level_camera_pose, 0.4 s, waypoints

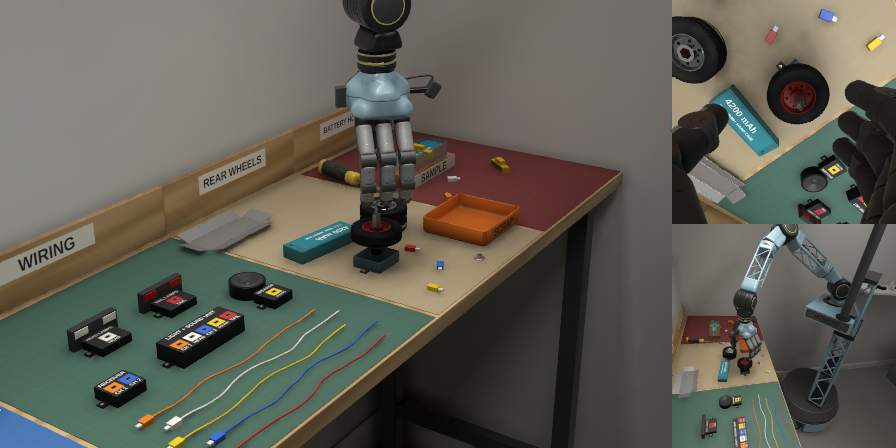R 57 568 1531, 1 100 0, 18 0 -98, 102, tips 0 -64 176, 30 62 178, 0 62 178, -30 62 178. Base. Camera 712, -1 39 92, 100 2 0
R514642633501600500518500402102t500500500i500500500m500500500r500500500 B500500500

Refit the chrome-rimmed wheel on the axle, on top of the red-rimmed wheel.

R518645664501600500519500402103t500499500r500501500
